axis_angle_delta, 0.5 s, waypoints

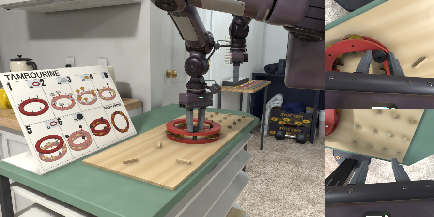R 379 -289 195, 0 0 -100, 32 -95 0, 51. L 406 55 66, 0 0 -100, 45 89 0, 35. Base. Camera 24 887 334, 51 -83 -22, -85 -52 0

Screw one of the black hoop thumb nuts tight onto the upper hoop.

right position: 0.0 0.0 0.0
left position: -0.1 0.0 0.0; rotation: 0.00 0.00 1.00 63.5
base: 0.0 0.0 0.0
